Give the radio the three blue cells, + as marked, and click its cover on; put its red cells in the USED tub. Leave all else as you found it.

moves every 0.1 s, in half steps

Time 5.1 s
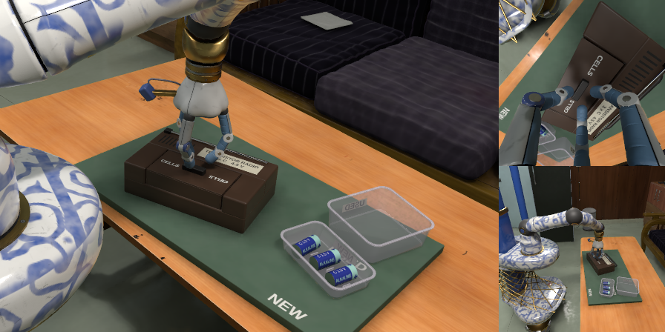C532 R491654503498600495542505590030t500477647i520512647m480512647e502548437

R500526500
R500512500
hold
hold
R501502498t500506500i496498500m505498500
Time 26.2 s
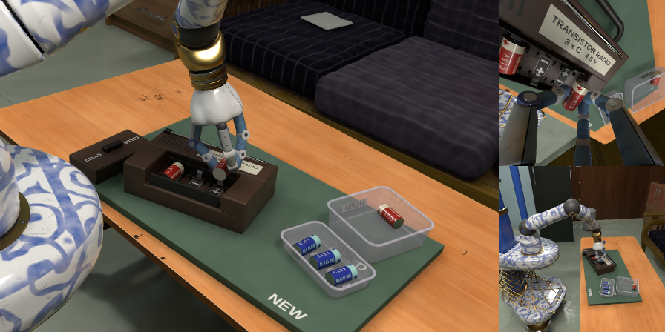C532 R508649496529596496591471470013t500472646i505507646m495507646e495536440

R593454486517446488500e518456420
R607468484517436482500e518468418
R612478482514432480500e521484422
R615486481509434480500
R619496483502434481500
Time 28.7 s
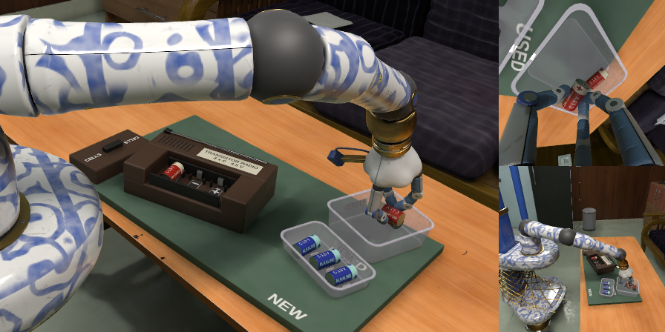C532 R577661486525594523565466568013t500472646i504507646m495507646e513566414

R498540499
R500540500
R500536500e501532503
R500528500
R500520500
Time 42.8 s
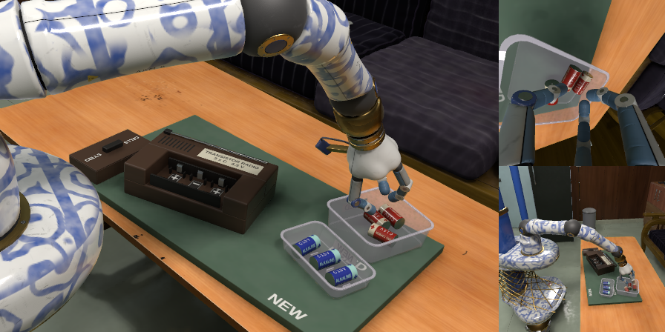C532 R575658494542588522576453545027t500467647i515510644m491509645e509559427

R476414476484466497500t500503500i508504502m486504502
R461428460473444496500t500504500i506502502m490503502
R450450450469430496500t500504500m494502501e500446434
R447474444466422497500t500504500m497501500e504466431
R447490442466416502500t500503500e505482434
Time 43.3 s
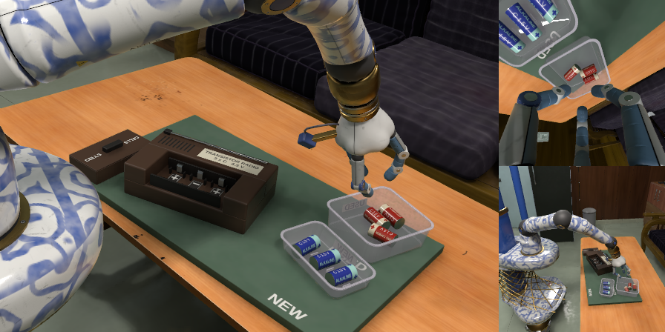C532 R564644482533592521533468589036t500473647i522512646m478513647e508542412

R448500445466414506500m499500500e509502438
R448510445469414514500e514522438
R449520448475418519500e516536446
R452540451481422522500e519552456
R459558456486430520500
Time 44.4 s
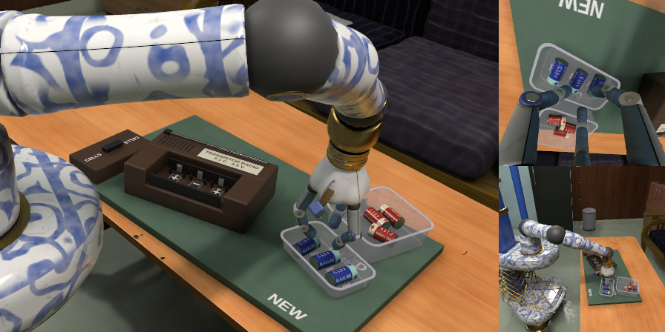C532 R547660465499599512449489585035t500474647i522512647m477513647e513557396

R500500500
R499502502498500499500
R499516502491500500500
R502532501486500502500
R502540501489500504500
R500538500
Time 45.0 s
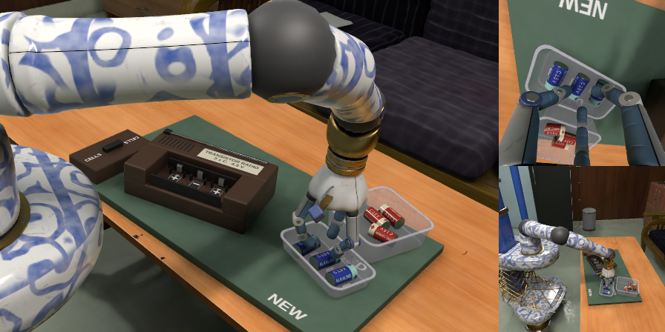C532 R547666465497600505449494586035t500474647i522512647m477513647e514561402

R500530500498500499500
R500524500
hold
R500502500
R500502500i501501500
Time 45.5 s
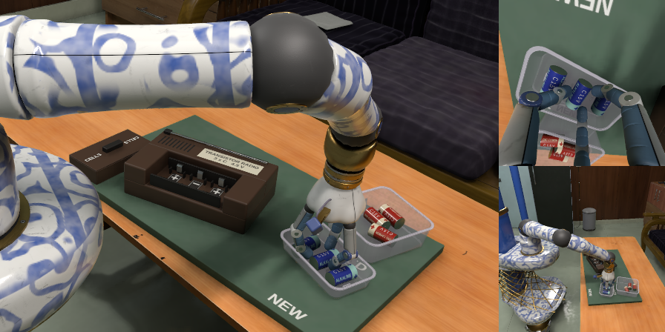C532 R547671465497600504449495586035t500474647i522513646m478513647e514564404

hold
Rt500503500i498499500m502498500
R499502502t500505500i496498500m504497500
Rt500501500
R499502502t500499500i496497500m504497500
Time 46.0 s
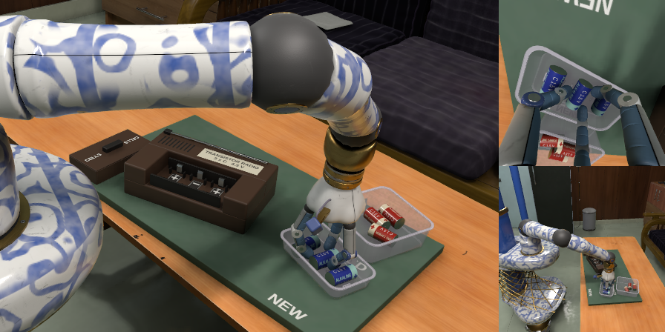C532 R547671466497600504449495586032t500475647i520512647m480513647e514564404

R499504502i496497500m505496500
Ri496497500
Ri496496499m505496499
R500502500t500502499i500499499m505496499
Rt500503499i499498499m502498499
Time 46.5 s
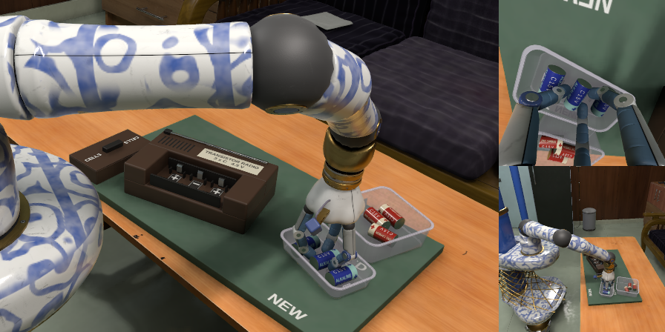C532 R547672466497600504449495586027t500472648i516510647m485510647e514564404

Rt500514495i488492494m511492493
Rt500523490i477485486m522485485
Rt500529486i471482478m528481477
Rt500529485i480483483m520482483
Rt500530485i483483486m517483485
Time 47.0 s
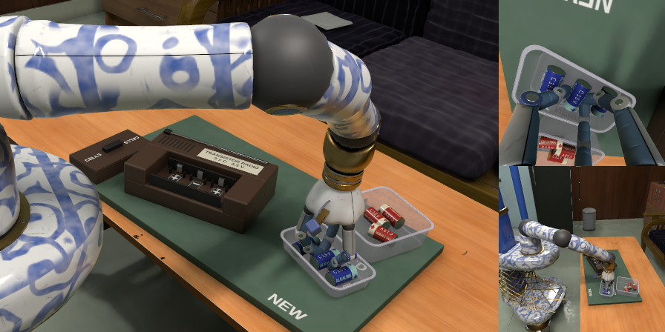C532 R547672466497600504449495586014t500473647i506508642m495508642e514564404

Rt500529485i484483486
Rm516482486
hold
Ri485482486m516481486
hold
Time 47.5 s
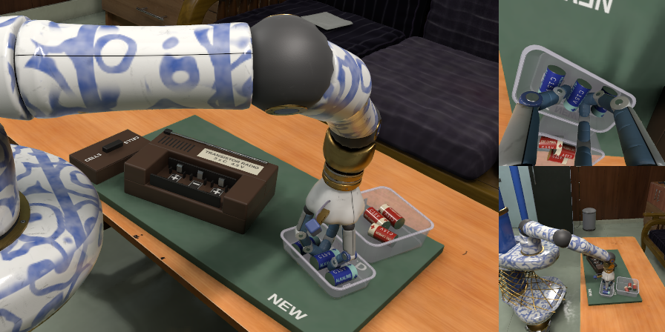C532 R547672466497600504449495586014t500473647i506508643m495508643e514564404

hold
R498478499i485481486m514480486e500490491
R497456501e497474488
R494434504501500498500e494458484
R488422507504498495500i487481486m513480486
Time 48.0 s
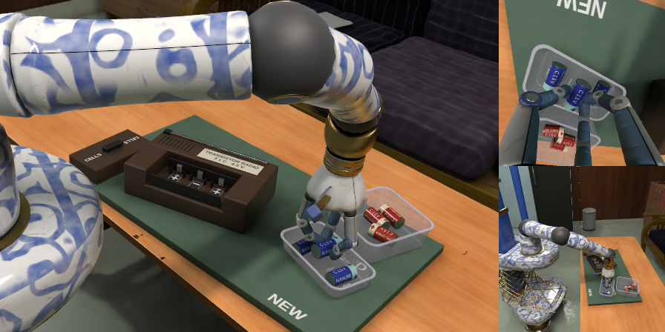C532 R546663466498600505449495586014t500473647i506507643m495507643e514559402

R471420515510492489500
R452426526514488484500
R437440537517486477500t500530484i488481487m512480487
R422456545522482471500e467420504
R410470551521480470500e465428523
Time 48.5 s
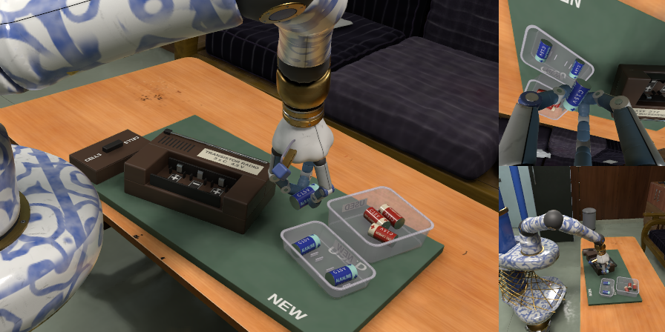C532 R533645475516597519438495578014t500473647i506507643m495507643e507537399

R402480554519478474500t500531484i489481488m511480488e471446539
R400490557511478481500
R405496557502478490500
R409502559494478504500i490480488m510480488
R409508559487476514500e494512565
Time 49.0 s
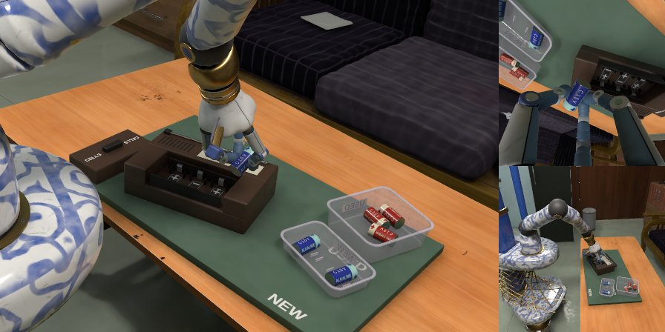C532 R509643489525592531424499565014t500473647i506507643m495507643e502529413

R410514560478476523500t500531483i491480489m509479489e503534565
R413518559475476530500e510556564
R418524557476476533500e515574562
R426530549478478532500t500532483i492480490m508479490e514584560
R449534534485484524500
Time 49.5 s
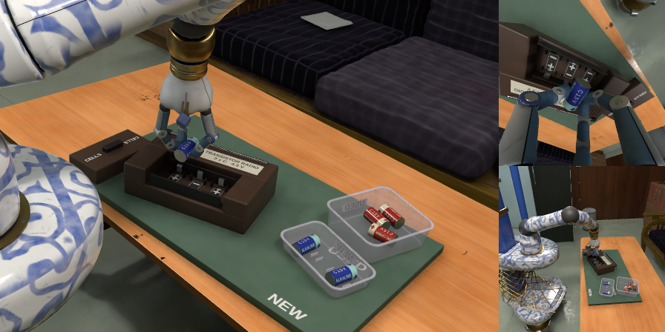C532 R483649505493599512412489546014t500472647i506506643m495506643e504545430

R471532520493490514500
R488520507
R495508502499498502500i493479490m507479490
R500500500500500500500
hold
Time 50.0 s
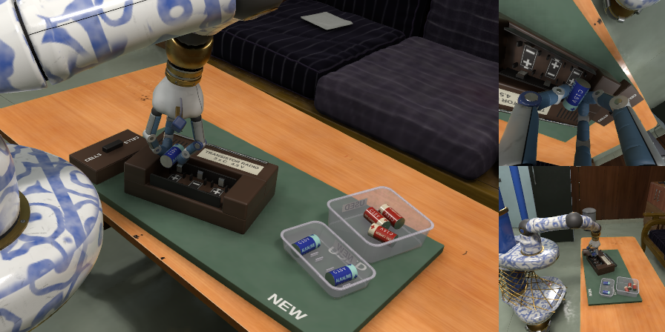C532 R478654508486599507411484542014t500472647i507506643m495506643e504552435

hold
R503506495497502501500
R503514493
R502518496
R501520498
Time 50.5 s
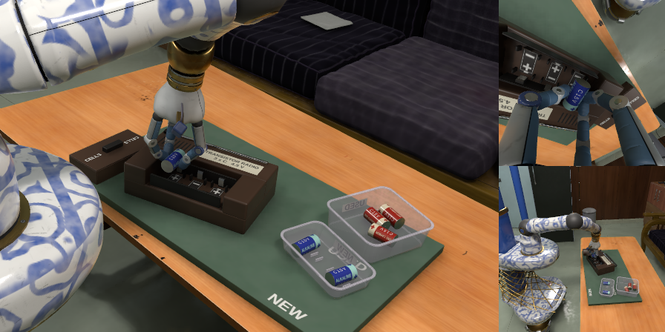C532 R479656507486599507411484543014t500472647i507506643m495506643e504553435

R501518498
R500516500
R498514499
R499514497
R499516497
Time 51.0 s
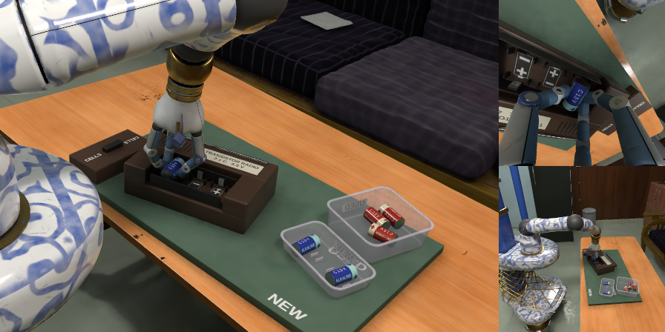C532 R479661507486599507411484543014t500472647i507506643m495506643e505555436

R497520496t500533482m506480490
R499520497
R499520497
R501516498
Rt500529486i479486482m520485482
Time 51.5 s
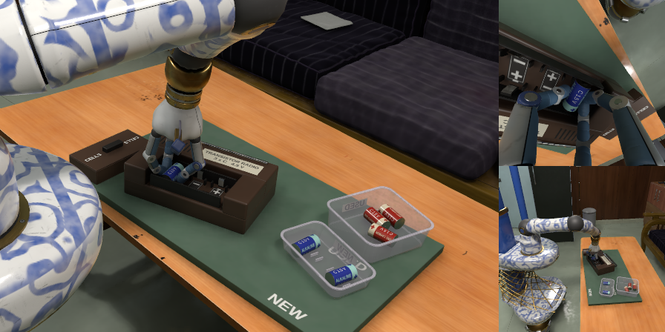C532 R479663507486599507411485543014t500472647i506506643m495506643e504557437

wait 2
R499510497t500522491i485488488m515487488
R498506499t500507498i494495497m506495497
R501504498498500504500t500499500i500499500m500499500
R501502498502500505500t500499500i501500500m499500500
R504500497505500509500t500498500i502500500m499500500
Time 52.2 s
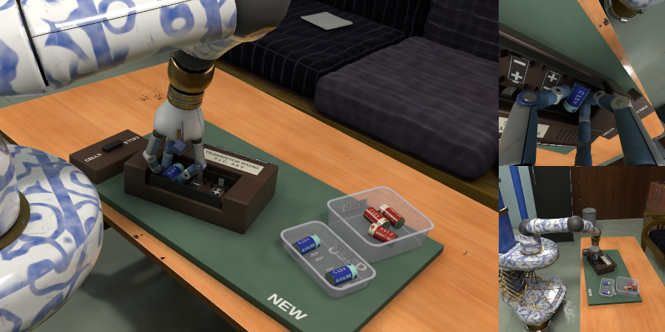C532 R479663507484598507411482543018t500472646i507509643m493510644e505557436

R505496498506498511500t500497500m499500499
R506494496506498511500t500497500i502500499m499500499
R506490496506498511500t500497500m499499499
R505474498506500507500t500499500e511506476
R504456497501504503500t500502500
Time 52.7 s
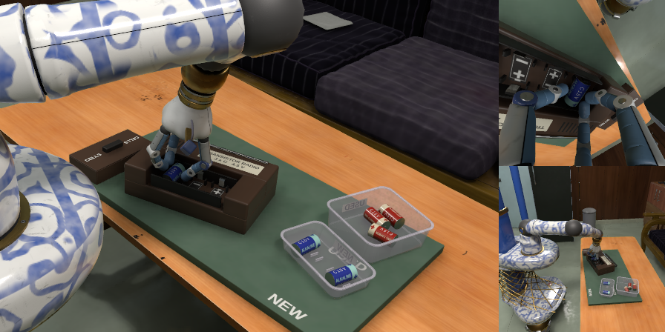C532 R480659506476596512413473541022t500468646i509509642m492509643e508560429

R515442487500526496500t500504500i507503502m492503502
R533438476499552488500t500504500i511504503m488504503
R545450466500568487500t500504500i511503503m489503503
R552466460501578487500i508502502m492502502e474412470
R553476458505582489500e469420477
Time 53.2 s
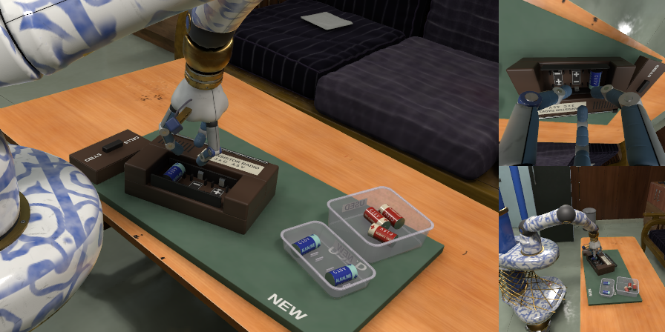C532 R491646498495598521446480582033t500474646i521513646m480513646e504539421

R552482460510580489500e460420486
R552486460515580492500i501500501e456426495
R553488458518582495500i501500501e458438496
R553490458521582499500m499500500e472460489
R554492459521582503500e494482475
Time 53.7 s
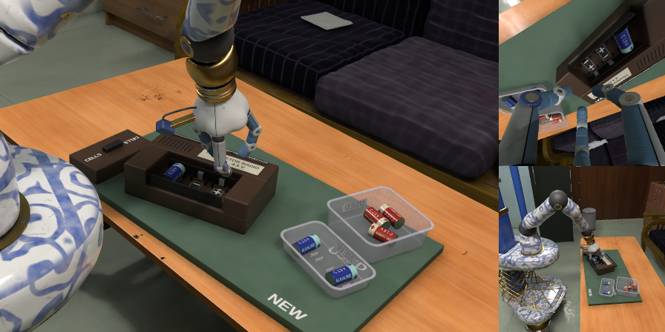C532 R506643487520594529516467593036t500474646i523513647m478513646e494521418

R557494458521582508500e512500459
R557498458522582510500
R557500458520580514500
R559500459520580518500
R559502459517580521500
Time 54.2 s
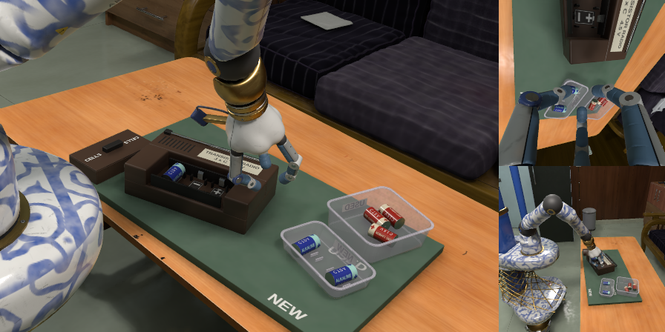C532 R523642476530592527578461548036t500474646i523513647m478513646e499523406

R559504459513580524500
R558506461508580526500
R558508461505580527500e516524481
R558510461502580525500e521532483
R559512464498580523500e521536492
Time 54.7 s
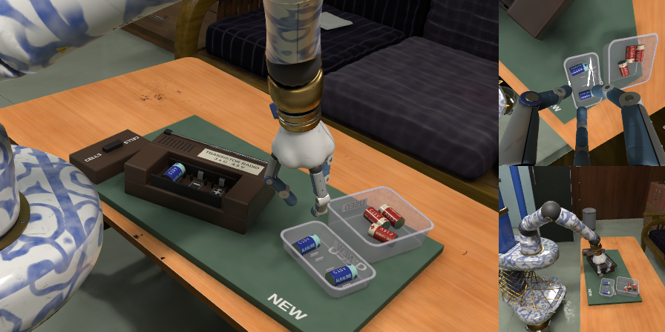C532 R537645465523597513596480483036t500474646i523513647m478513646e503529400

R559516464494580522500e522540504
R557522463493580519500e522542515
R557534463491580515500e522550524
R553546467489574510500e523558531
R535550477491550505500
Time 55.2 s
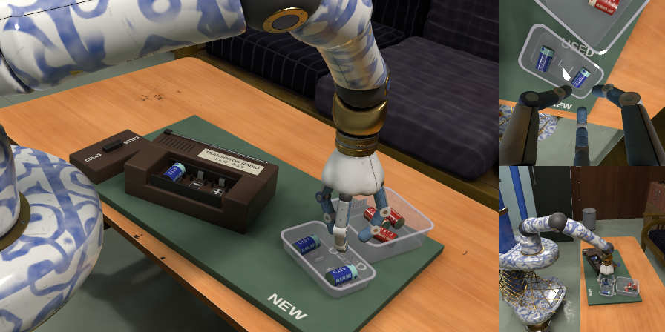C532 R553654454507600493557491419036t500474646i523513647m478513646e509543404

R517546488495524502500
R506528496498508499500
hold
hold
R500500500500500500500
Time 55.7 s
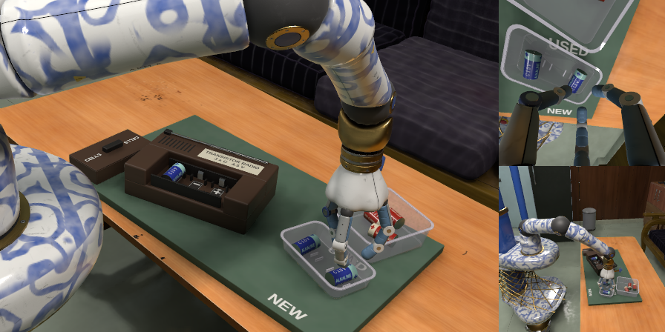C532 R554659453506599491552490415036t500474646i523513647m478513646e511548406

hold
R500508500
R501524503499502502500
R502538505
R501542503
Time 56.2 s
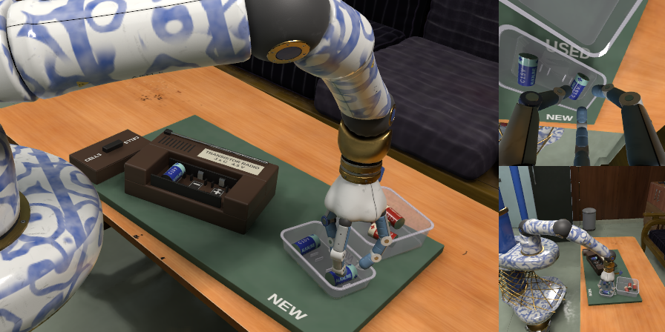C532 R554664454504599491551490414036t500474646i523513647m478513646e512552408

R500536500
R500530500
R499518502
R500506500
hold
Rm500500501
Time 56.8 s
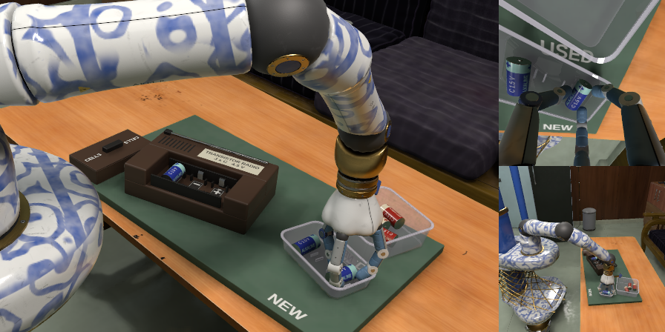C532 R554671454505599491551490414035t500474646i522513647m478513646e513556410

hold
R500502500t500504500i496497500m503498500
Rm504497500
R501502498t500499500i495497500m504497500
R501504498i495497500m505497500
Ri495496500m505497500
Ri495496500m505497500
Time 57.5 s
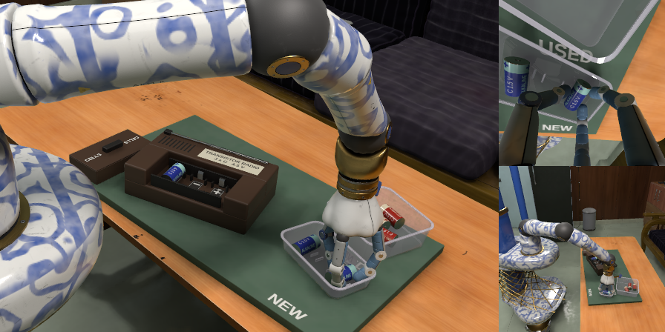C532 R554671454505599491551490414030t500473647i517511647m482511647e513557410

R500502500i494496499m505496499
Rt500501500i498498499m505496499
R500502500m505496499
Rm505496499
Rm505496499
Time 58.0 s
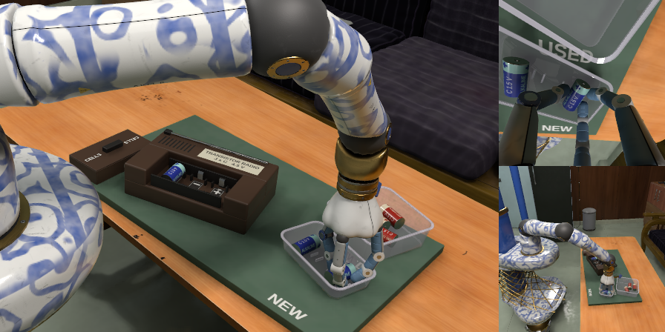C532 R554672454505599491551490414024t500471647i514509647m488509647e513557410

Rm505495499
Rm505495499
Rm505495499
Rm506494499
Rt500508497i493495496m507493495
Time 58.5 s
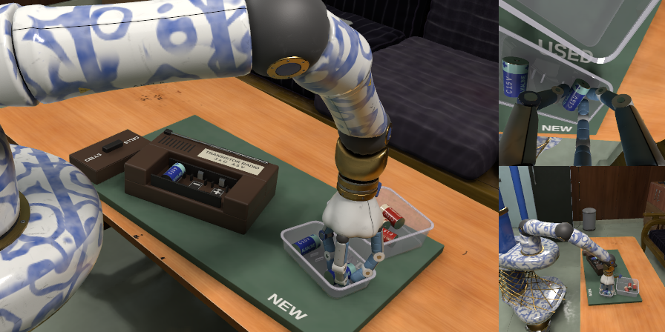C532 R554672453505599491551490414022t500470648i514509647m492508648e513557410

Rt500518493i482489489m518486486
Rt500527488i473484480m526480476
Rt500529486i476484481m525479476
Ri478485483m523480477
Ri477485481
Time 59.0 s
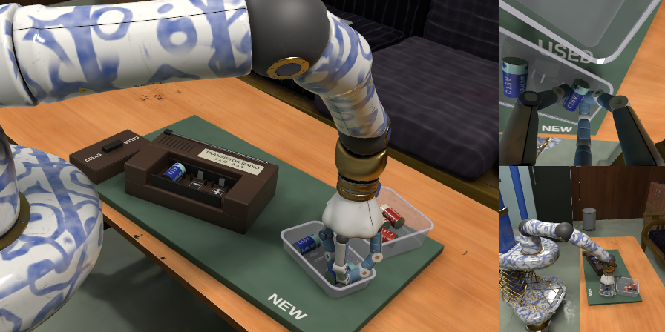C532 R554672454505599491551490414014t500472647i507506644m497507645e513557410

R501488498m522479478
R501468498e498482490
R497446501e494466484
R493428506503498499500i477484480e488448483
R483418512508494493500e481430480
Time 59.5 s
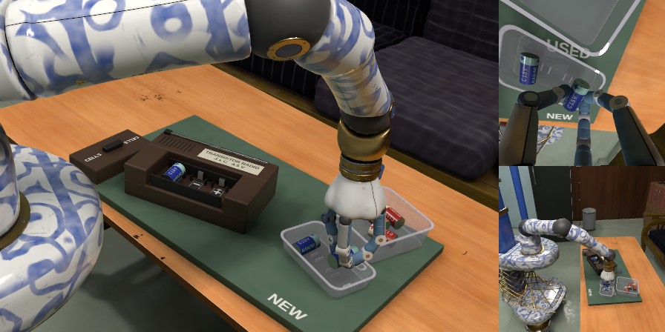C532 R554661454505600492551490415014t500472647i507506644m497507645e511549407

R467418522513490486500m521478478e472416476
R453430535521484479500e463410480
R435446549527478471500e450406499
R422464558528476469500i477483480m521478479e442410530
R412478565522474473500e443430555
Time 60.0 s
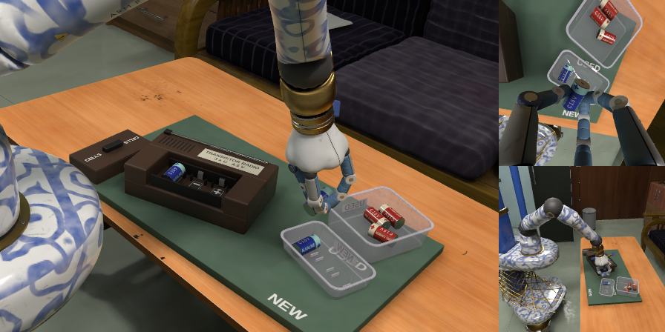C532 R540644466528595514563493423014t500472647i507506643m497506645e499525406

R409490568511474481500e459460560
R410498570498476490500i478483480m520478479e474486561
R418506572482478500500e484504572
R421514574468478512500e495526577
R422522572461478522500m519477480e510552573
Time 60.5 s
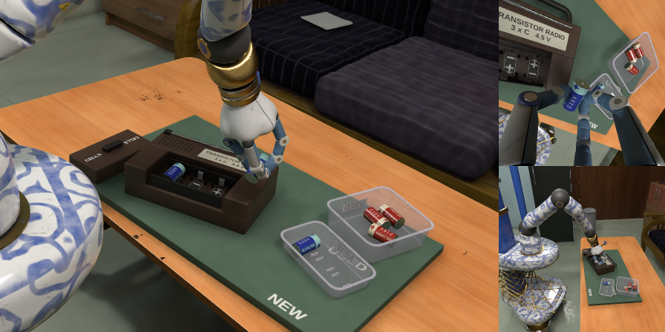C532 R519644483531594516577485438014t500472647i507506643m496506645e492522425

R426528565460480525500e518572570
R439532551467486522500e517574563
R461536532480490515500
R482528516490494507500
R495512506496498503500i478483480m518477481
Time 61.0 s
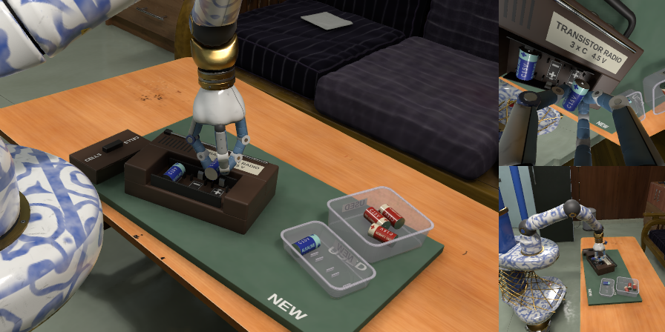C532 R502653496513599491588484455013t500471647i507505643m496506645e496537440

R500502500
hold
hold
hold
R504510497498498499500i479483480m517477482
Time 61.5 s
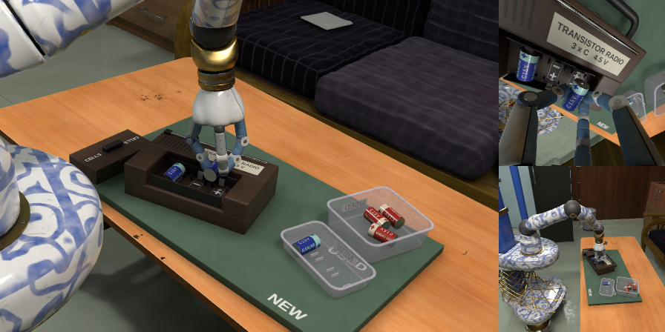C532 R503653496513599491588485455013t500471647i506505643m496505645e496538440

R504522495496496500500
R503524499
R500520500
R500516500m516477483
R500516500
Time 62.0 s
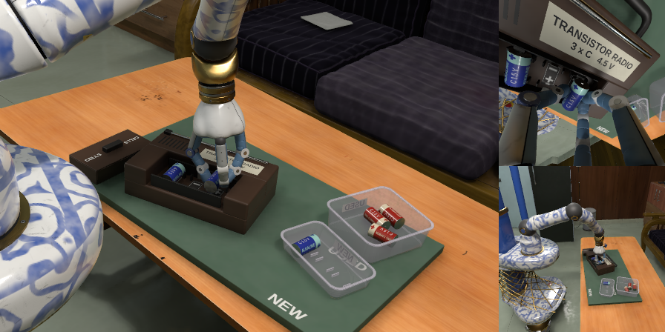C532 R503659496513599489589484457013t500471647i506505643m496505646e496542442

R499516497
R497514496
R497516496t500530485i480483481m516477483
R499520497
R501520498i480482481m515477484
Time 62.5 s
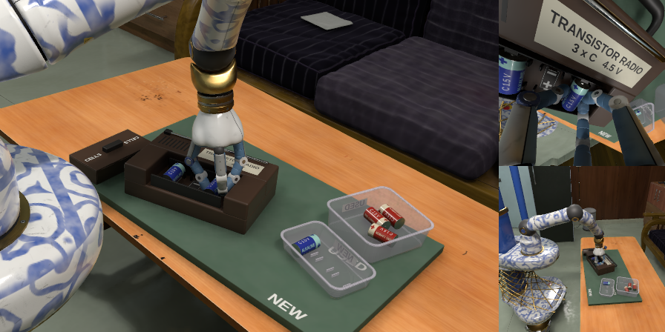C532 R503664495513599489589484457013t500471647i506505643m496505646e496544443

R501518498e506518501
R501516498
Rt500529487i478486482m526482475
R499516497
hold
Rt500522491i483488487m520485483
R502512496497500501500t500507498i494495497m507494496
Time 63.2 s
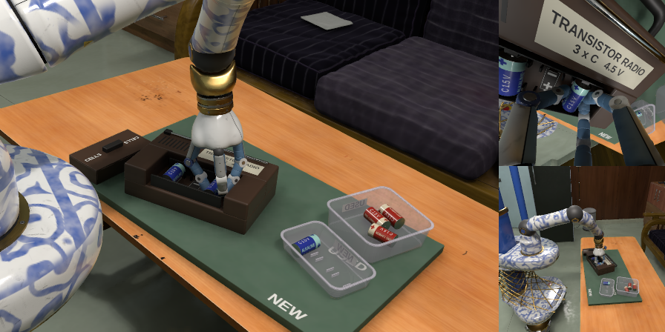C532 R503664496513599490589484457013t500472646i506506643m496507645e497546443

R502508496t500499500i500499500m500499500
R501504498499500497500t500498500i501500500m499500500
R498502499498500495500t500498500i502501500m499500499
R497498501498498490500t500498500i502501500m499500499
R496496503499498488500t500496500i504502500m498500499
